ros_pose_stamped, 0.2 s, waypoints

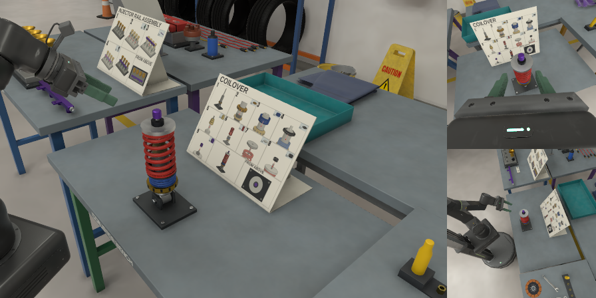R 395 -107 372, 56 -55 -61, -70 -71 0, 60. Base. Camera -267 -629 724, 80 29 -52, 35 -94 2
pose: {position: {x: 0.3947, y: -0.1073, z: 0.3715}, orientation: {x: 0.831, y: -0.341, z: 0.407, w: 0.167}}
gripper: {position: 0.0600}
base: {forward: 0.0000, left: 0.0000, turn_left: 0.000}

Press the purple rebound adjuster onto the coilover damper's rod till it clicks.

finished: true
